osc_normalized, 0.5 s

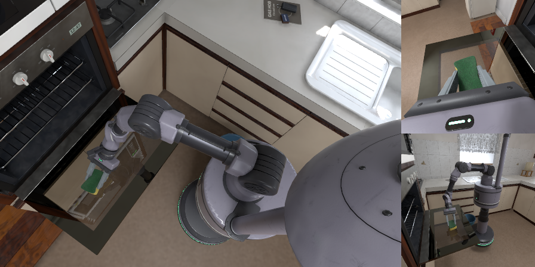R 524 275 812, 1 71 -71, 100 -2 0, 51. Camera 163 286 1939, 9 -37 -93, -84 -53 13

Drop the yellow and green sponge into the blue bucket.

[-0.216, -0.556, 0.017, -0.018, 0.012, -0.412, 0.10]
